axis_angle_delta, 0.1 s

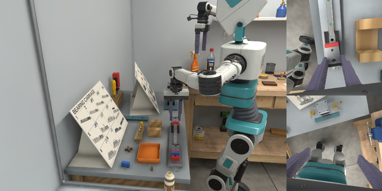R 302 -37 387, 0 0 -100, 0 -100 0, 128. L 292 354 71, 0 0 -100, 88 47 0, 34. Base. Camera -161 1408 623, 50 -80 -34, -85 -52 -2

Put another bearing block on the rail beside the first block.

right position: 0.1 0.0 0.0
left position: -0.5 0.6 -1.0; rotation: 0.14 -0.03 -0.99 3.5; gripper: 0.0
base: 0.0 0.0 0.0
